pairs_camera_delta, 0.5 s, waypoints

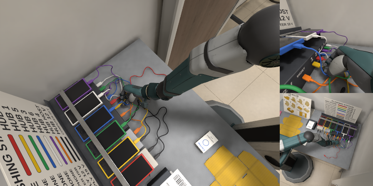R -83 44 710, -50 65 57, -64 -72 26, 0, tips 16 39 124, 17 54 125, 6 44 72. Base. Camera 719, -5 -31 -95

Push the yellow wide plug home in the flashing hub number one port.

position x=-5 y=+2 z=+0 thumb thumb_x=-1 thumb_y=+1 thumb_z=+0 index index_x=+0 index_y=-2 index_z=+0 middle middle_x=+0 middle_y=+0 middle_z=-6 | base forward=+0 left=+0 turn_left=+0.0
